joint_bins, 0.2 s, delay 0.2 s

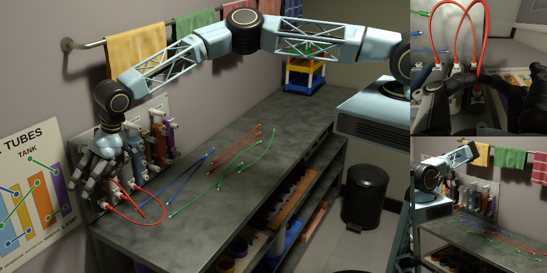R joints -20 81 66 63 -78 63 -16, 685 675 220, 15 14 -98, -14 98 12, 0, tips 0 -14 159, 30 112 167, 0 9 161, -30 112 167. Torso joints 752. Base. Camera -221 1161 867, 62 -64 -46, -73 -68 -4

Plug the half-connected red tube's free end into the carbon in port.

128 128 128 129 128 128 128 0 128 129 127 128 125 130 128 126 127 128 126 128 128 128 128 128
